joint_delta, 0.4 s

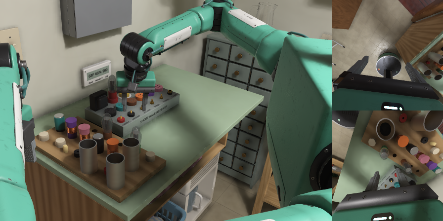R joints 101 61 -105 120 -97 91 -48, 505 -327 1079, 7 -20 -98, 96 29 0, 49. L joints 92 31 -80 91 -88 101 -120, 622 136 1165, 0 0 -100, 0 -100 0, 110. Torso joints 730. Base. Camera 310 555 1572, 9 -87 -49, -99 -14 6

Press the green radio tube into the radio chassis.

R466479492520475479548500 B500500500
